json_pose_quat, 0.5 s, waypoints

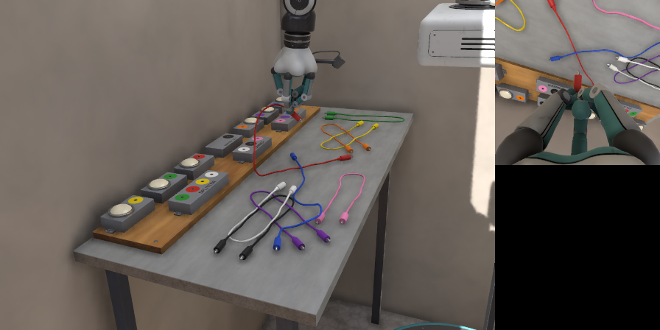R 456 47 163, 10 -3 -99, 58 82 4, 18, tips 0 20 116, -5 4 131, 4 8 143, 15 -16 89, -10 -3 145. Base. Camera 79 1074 473, 41 -83 -38, -91 -42 -5
{"arm": {"position": [0.456, 0.047, 0.163], "rotation": [0.051, 0.304, 0.951, 0.002], "gripper": 0.018, "thumb": [0.000, 0.020, 0.116], "index": [-0.005, 0.004, 0.131], "middle": [0.004, 0.008, 0.143], "ring": [0.015, -0.016, 0.089], "little": [-0.010, -0.003, 0.145]}, "base": [0.000, 0.000, 0.000]}

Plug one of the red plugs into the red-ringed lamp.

{"arm": {"position": [0.565, 0.086, 0.178], "rotation": [0.246, 0.388, 0.877, 0.139], "gripper": 0.017, "thumb": [0.000, 0.023, 0.113], "index": [-0.014, 0.004, 0.123], "middle": [-0.005, 0.000, 0.135], "ring": [0.012, -0.017, 0.093], "little": [-0.002, 0.003, 0.139]}}
